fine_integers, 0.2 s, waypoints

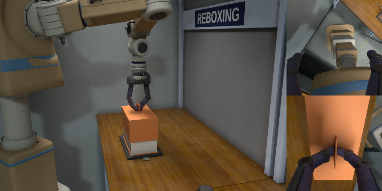R 322 -341 165, -2 2 -100, -76 65 3, 0, tips 0 -5 146, 0 9 146. L 266 100 424, 0 0 -100, 0 -100 0, 126, tips 0 75 146, 0 -74 147. Base. Camera -473 -967 459, 77 59 -24, 60 -80 -2
32219,-34128,16543,13102,-28448,-422,0,0,-530,14565,0,888,14619,26554,9957,42401,-31401,-9,30,12610,0,7457,14601,0,-7405,14655,0,0,0

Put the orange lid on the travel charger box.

32173,-34146,15497,13130,-28517,-266,58,0,521,14086,0,-775,13849,26564,9986,42381,-31413,-10,15,12610,0,7457,14601,0,-7405,14655,4,-1,2
